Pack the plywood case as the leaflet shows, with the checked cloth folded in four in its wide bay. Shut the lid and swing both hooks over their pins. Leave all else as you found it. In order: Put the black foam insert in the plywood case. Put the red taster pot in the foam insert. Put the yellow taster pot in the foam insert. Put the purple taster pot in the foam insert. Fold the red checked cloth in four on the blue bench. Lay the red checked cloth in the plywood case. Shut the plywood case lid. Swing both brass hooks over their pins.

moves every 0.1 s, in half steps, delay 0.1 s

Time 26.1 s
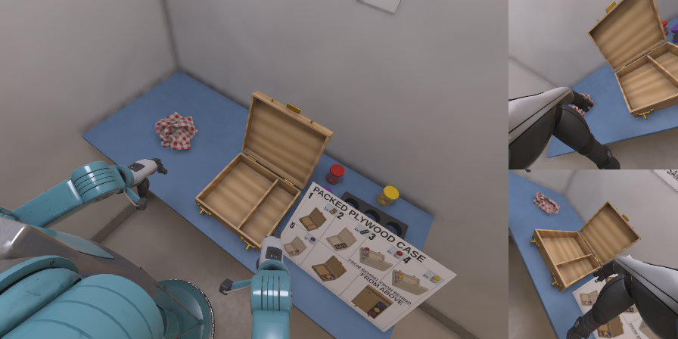C557 R518666291500600500526500597096t515488623i521606624m504606625e506602197 L438660339500600500474500403096t515512623i521394624m504394625e366631288

hold
R504484520498494501500t500506501i500494501m500494500 L472500511499504498500
R513456552497484500500t500511501i500489501m500488500 L429500524497510497500e420504521
R521436577496476498500t500511501i500488501m500488500 L396502536496512495500e387498525
R520432583494476500500t500512500i500489500m500488500 L387502541495514494500e381490520
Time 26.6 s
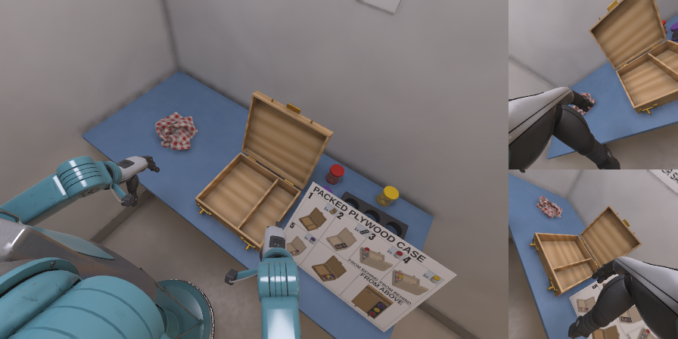C557 R520660298500600499518501598086t515496624i521596626m504598625e512602201 L429660342501600499470499405096t515512623i521394624m504394625e359632290

R520434583494476500500t500512500i500489500m500488500 L389500539495514494500e383482513
R521434580494474500500t500512500i500489500m500488500 L391500535496514495500e384472512
R520432580494474500500t500505500i500498500m500499500 L391500535496514495500
R521432580496476501500t501519498i500489499m500495499 L391500538495514494500
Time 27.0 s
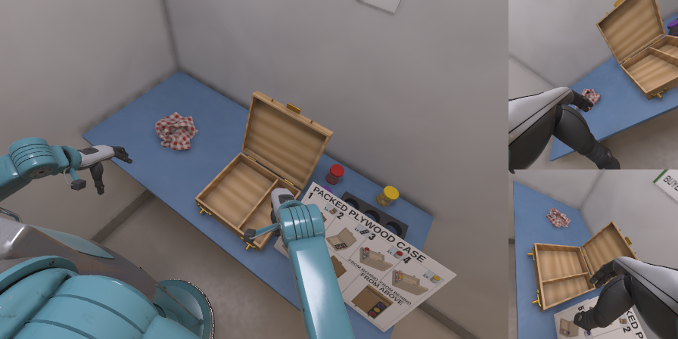C557 R524646315502600494500506600058t515510624i521583626m504583625e531595219 L405660350505600496460498408096t515512623i521394624m504394625e334628293

R522432581496476501500t500503500i500496500m500496500e532486591 L389500539496514493500
R522432581496476501500t500510499i500492499m500493499e516502596 L391500538496514493500
R522432581496476501500t499495500i500502500m500498500e506508603 L391502535495514494500
R522432581496476498500t500496500 L391500538496514495500
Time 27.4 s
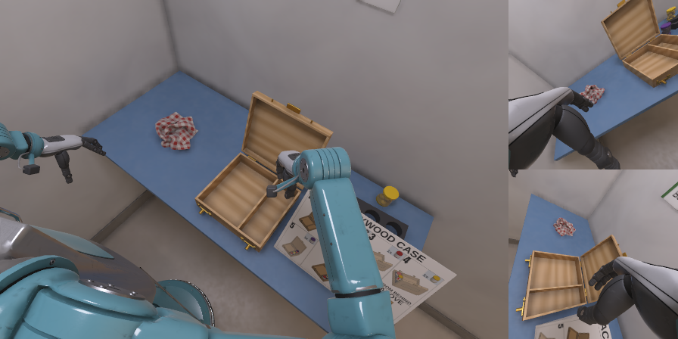C557 R528632331503599490482510598043t515520624i521576625m504579625e538591239 L382660357509599492450498413096t515512623i521394624m504394625e311616295

R520432583496476498500 L391502538496514495500
R520430583497476500500 L391500538495514494500
R513446562497480500500 L418500527496510495500
R506474529 L462498514
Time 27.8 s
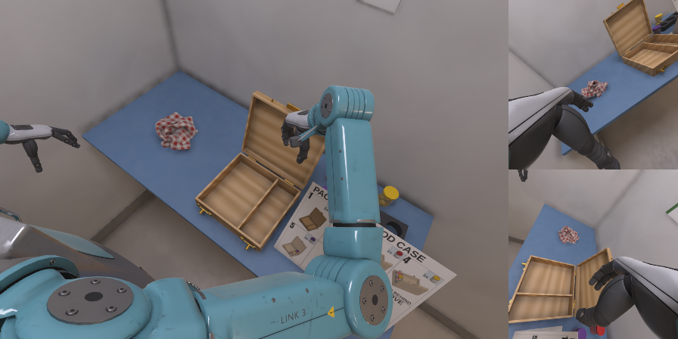C557 R533618348504599487466513593049t515515624i521579625m504579625e537590263 L359660365512599488442497419096t515512623i521394624m504394625e295598297

R502494506
L500498497500500500500
hold
L500502500
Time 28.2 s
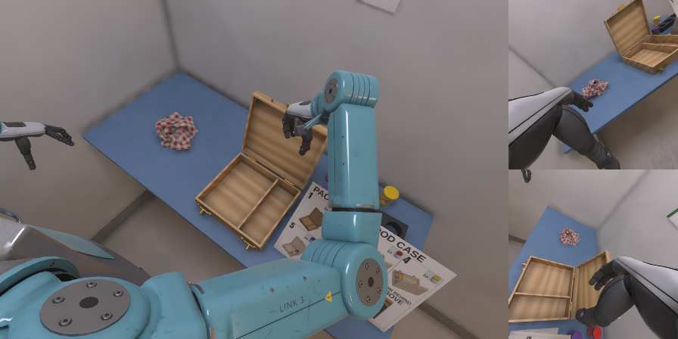C557 R533617350505599487463514592049t515515624i521579625m504579625e536589268 L357660365512598488441498419096t515512623i521394624m504394625e293595298

hold
hold
hold
B499496502
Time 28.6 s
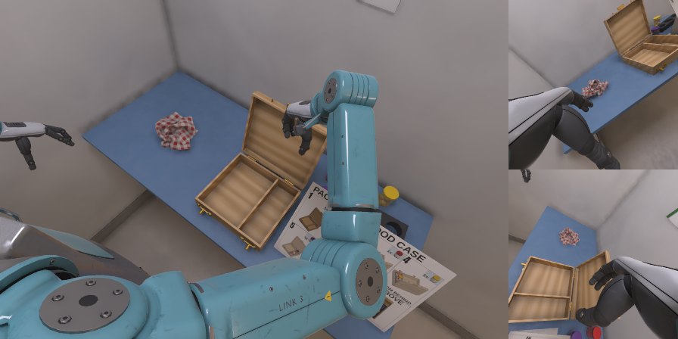C557 R533617350505599487464514592049t515515624i521579625m504579625e536589268 L357660365512598488441497419096t515512623i521394624m504394625e293595298

B497488505
B495480509
B493473513
B491466516
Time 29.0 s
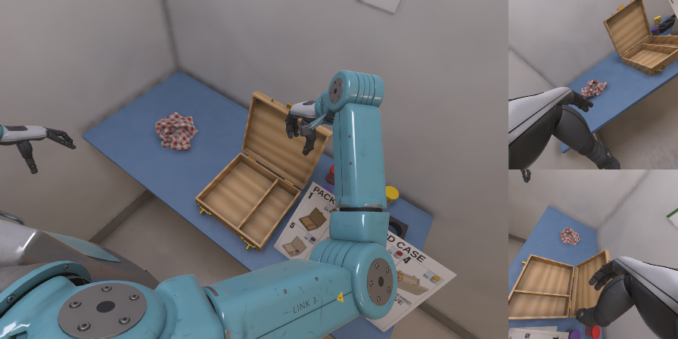C557 R536617350506599487462514591049t515515624i521579625m504579625e540589268 L360660362513598488442497418096t515512623i521394624m504394625e296595294

B490460519
B488454522
B487448524
B486443526
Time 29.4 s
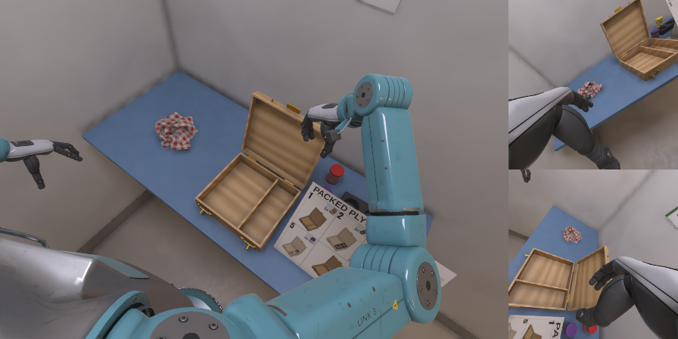C557 R547617348507599488456514589049t515515624i521579625m504579625e555589267 L371660349514598489447497415096t515512623i521394624m504394625e310595279

B486439528
B485436530
B484434531
B484433532
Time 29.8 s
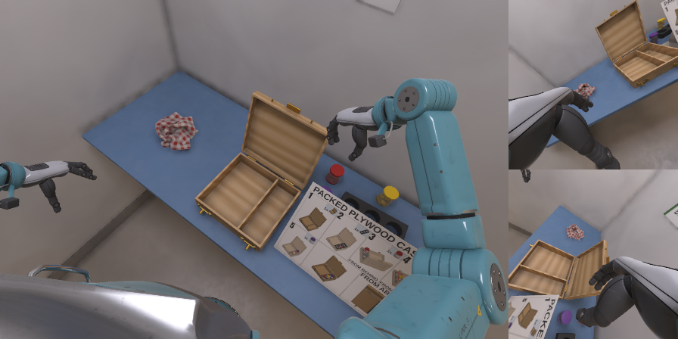C557 R564617346507599488449514585049t515515624i521579625m504579625e578589266 L388660332514598490455497411096t515512623i521394624m504394625e332595257

B484432532
B484432532
B484433531
B484435530
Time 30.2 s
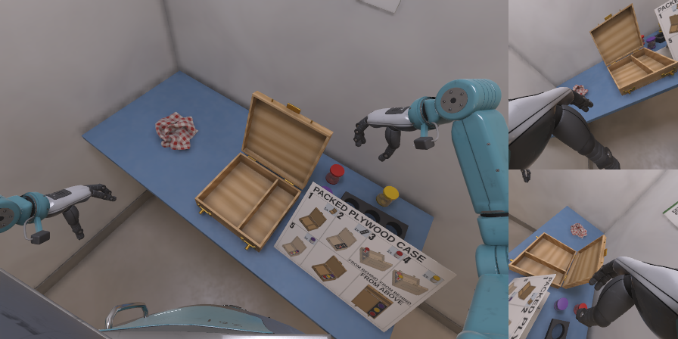C557 R582617347509599489441514579049t515515624i521579625m504579625e603589268 L408660315515598492464498407096t515512623i521394624m504394625e360595236

B485437529
B486441528
B487446526
B487451523
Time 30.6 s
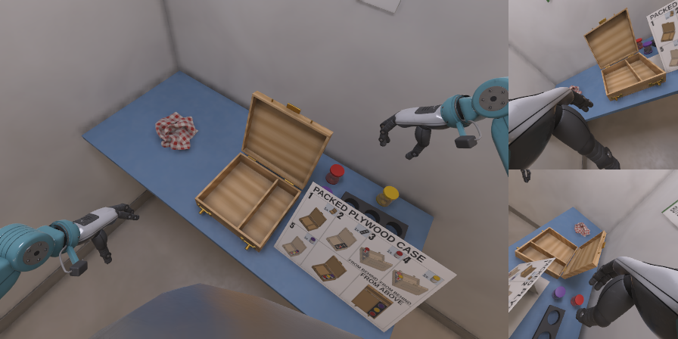C557 R598617348509599490434514574049t515515624i521579625m504579625e627589272 L428660302516598493472498404096t515512623i521394624m504394625e387595218

B489456520
B491463518
B492470515
B494477511
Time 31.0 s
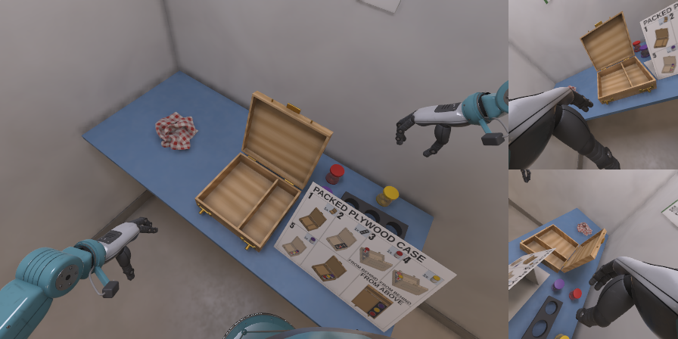C557 R609617350510599490430514570049t515515624i521579625m504579625e643589276 L442660294516599494478497402096t515512623i521394624m504394625e408595207

B496484507
B498491504
hold
hold
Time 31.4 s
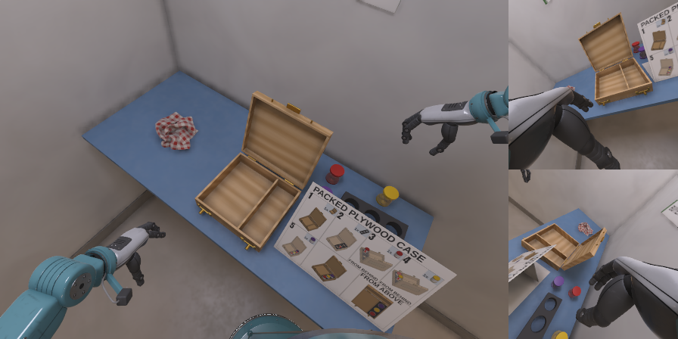C557 R612617351510599491428514568049t515515624i521579625m504579625e649589278 L446660291516598494480497402096t515512623i521394624m504394625e416595203

hold
hold
hold
hold
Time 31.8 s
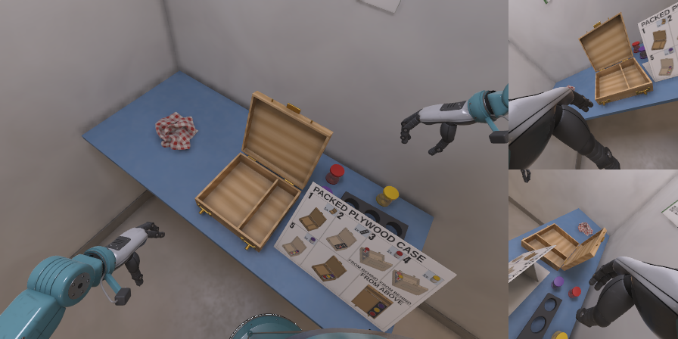C557 R612617351510599491428514568049t515515624i521579625m504579625e649589278 L446660291516598494480497402096t515512623i521394624m504394625e416595203

R500506500e500506500 L500506500e498504501
R498518501e500518500 L498518501e498514501
R500532500e500532500 L500532500e497526503
R500542500e500542500 L500542500e497534503
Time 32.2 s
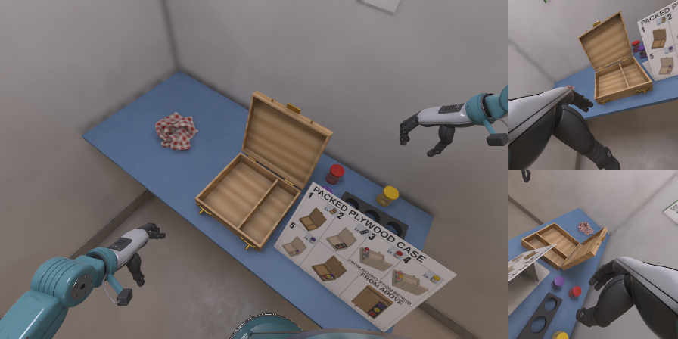C557 R612619351510599491428514568049t515515624i521579625m504579625e649590278 L446663291516598494480497402096t515512623i521394624m504394625e416596203

R500550500e500548500 L500550500e499542502
R500554500e500548500 L500552500e501544502
R500548500e500544500 L500548500e499542502
R500542500e501542502 L500542500e499538502
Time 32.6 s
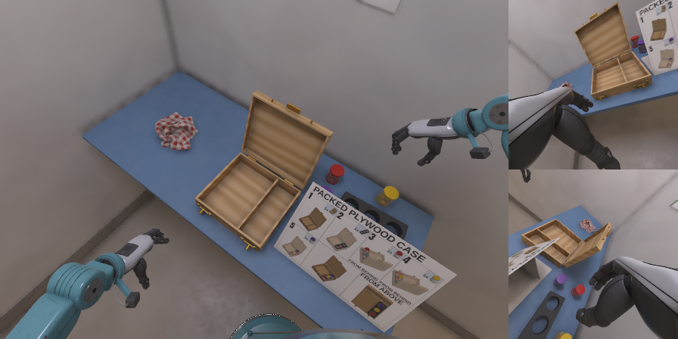C557 R612630351510599490428514568049t515515624i521579625m504579625e649600278 L446673291516598494480497402096t515512623i521394624m504394625e415604204

R500542500e501542502 L500542500e499538502
R500540500e501540502 L502540499e497536503
R500540500e502540501 L500540500e497536503
R500540500e502542501 L500542500e497538503
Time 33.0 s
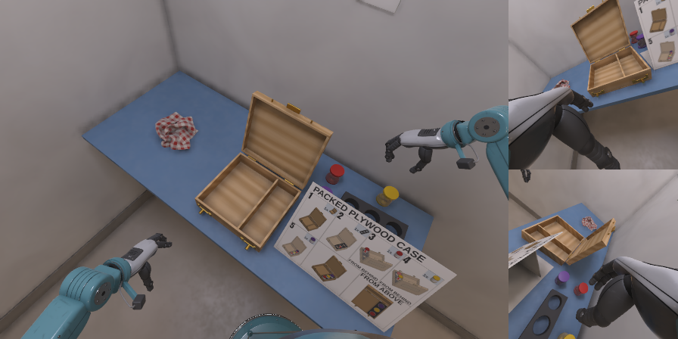C557 R612639351510599491428514568049t515515624i521579625m504579625e650609278 L446682291516598494480497402096t515512623i521394624m504394625e415612204

R500542500e501544502 L500542500e497540503
R500542500e501542504 L500542500e497538503
R500542500e502542501 L500542500e497536503
R500542500e502542501 L500542500e497536503
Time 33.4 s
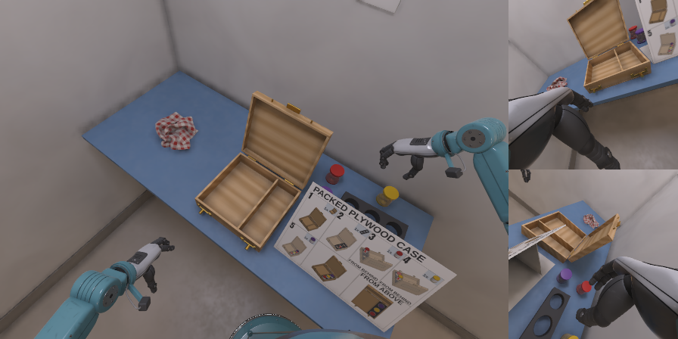C557 R612648351510599491428514568049t515515624i521579625m504579625e650618278 L446691291516598494480497402096t515512623i521394624m504394625e414620204

R500540500e502542501 L500540500e497536503
R500540500e503542503 L500540500e495534504
R500536500e503540503 L500536500e493532504
R500526500e504534505 L500524500e490524503
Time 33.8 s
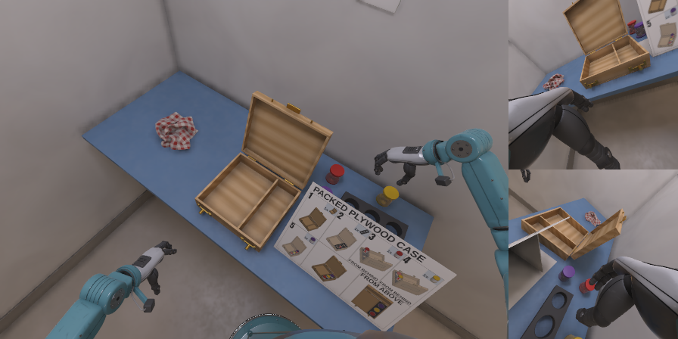C557 R612657351510599491428514568049t515515624i521579625m504579625e651627279 L446700291516598494480497402096t515512623i521394624m504394625e413628205

L500512500e492508502
L500504500e497500503
hold
hold
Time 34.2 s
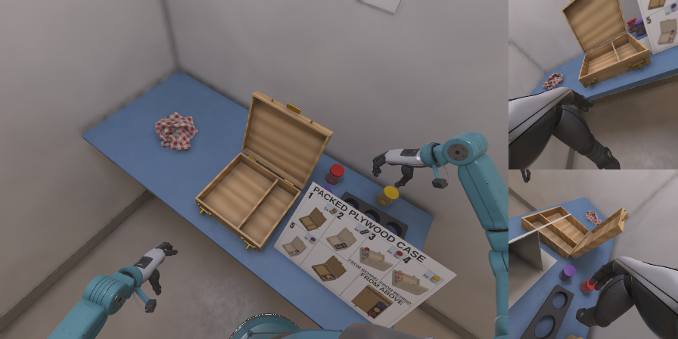C557 R612658351510599491428514568049t515515624i521579625m504579625e651631279 L446702291516598494480497402096t515512623i521394624m504394625e412630206

hold
hold
Re510486497 L500500500
Re522466496
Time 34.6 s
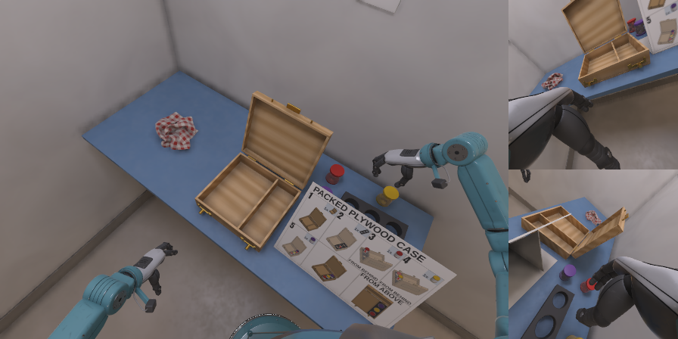C557 R612659351510599491428514568049t515515624i521579625m504579625e651631279 L446702291516598494480497402096t515512623i521394624m504394625e412631206

Re528454496
Re524454497
Re520456497
Re518456497
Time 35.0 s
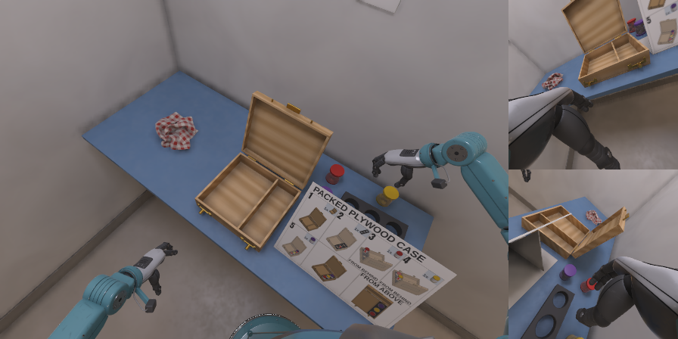C557 R612659351511599491428514568049t515515624i521579625m504579625e656623279 L446702291516598494480497402096t515512623i521394624m504394625e412631206

Re516458498
Re512462499
Re508466500
Re507464502
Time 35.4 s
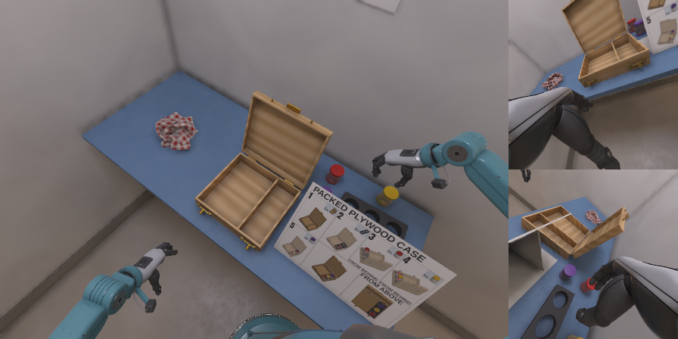C557 R612659351510599491428514568049t515515624i521579625m504579625e659614278 L446702291516598494480497402096t515512623i521394624m504394625e412631206

Re506466500
Re504468501
Re502472501
hold
